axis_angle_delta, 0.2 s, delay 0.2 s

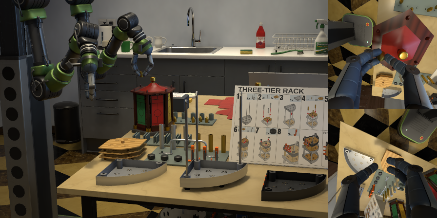R 403 -398 263, 0 0 -100, -49 87 0, 19, tips 0 -18 145, 12 18 147, -12 17 146. L 430 88 268, -6 0 -100, 100 5 -6, 5, tips 0 12 145, 12 -10 146, -12 -11 146. Base. Camera 1209 -2120 639, -29 93 -22, 96 29 -2

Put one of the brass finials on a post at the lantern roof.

right position: 0.0 0.0 0.0; gripper: 1.9; thumb: 0.0 0.0 0.0; index: 0.0 0.0 0.0; middle: 0.0 0.0 0.0
left position: -2.0 -4.0 -3.2; rotation: -0.10 0.07 -0.99 3.5; gripper: 0.0; thumb: 0.0 -0.7 -0.3; index: 0.0 0.6 -0.3; middle: 0.0 0.6 -0.3
base: 0.0 0.0 0.0
